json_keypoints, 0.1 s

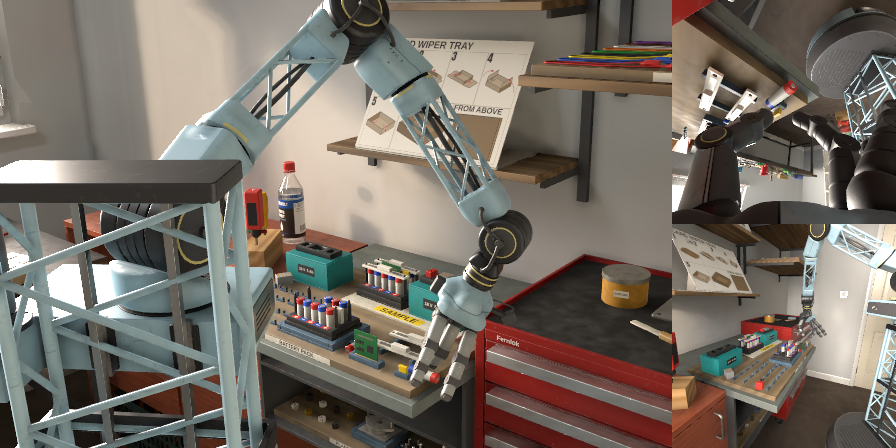R 411 -349 940, 8 49 -87, -99 -4 -11, 25, tips 0 -27 175, 30 123 159, 0 21 176, -30 122 159. Base. Camera -934 -416 1633, 94 16 -31, 16 -99 -4
{"arm": {"points": [401.5, -407.6, 1044.7, 433.4, -348.3, 942.9, 388.8, -349.9, 937.9], "thumb": [0.0, -26.7, 174.8], "index": [30.3, 122.7, 158.7], "middle": [0.0, 21.5, 176.2], "ring": [-30.3, 122.3, 158.8]}, "base": [0.0, 0.0, 0.000]}

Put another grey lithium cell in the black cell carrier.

{"arm": {"points": [384.0, -419.6, 1028.9, 429.7, -359.7, 932.8, 386.2, -349.5, 928.9], "thumb": [0.0, -23.6, 174.5], "index": [30.3, 122.5, 158.8], "middle": [0.0, 18.4, 175.5], "ring": [-30.3, 122.6, 159.1]}}
